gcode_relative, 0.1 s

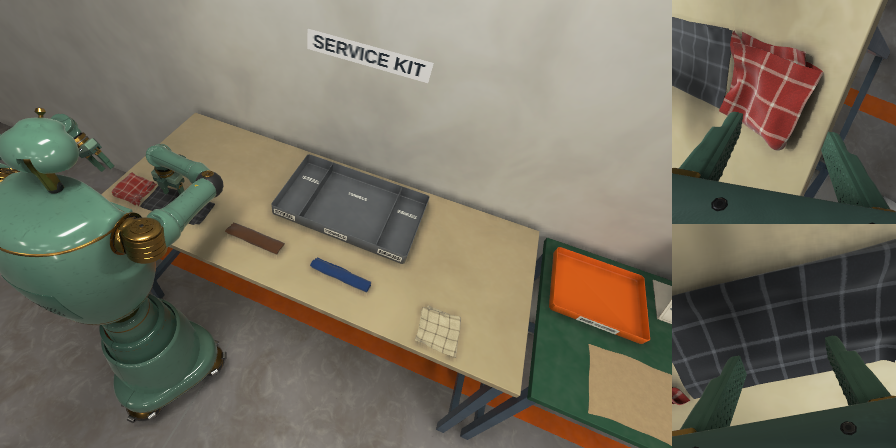R 449 35 76, 0 -1 -100, 0 -100 1, 70. L 443 358 104, 0 -54 -84, 1 84 -54, 70. Base. Camera -358 -900 1287, 60 17 -78, 35 -93 7

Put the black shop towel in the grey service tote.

T1 G91 G1 X0.4 Y0.7 Z-5.7
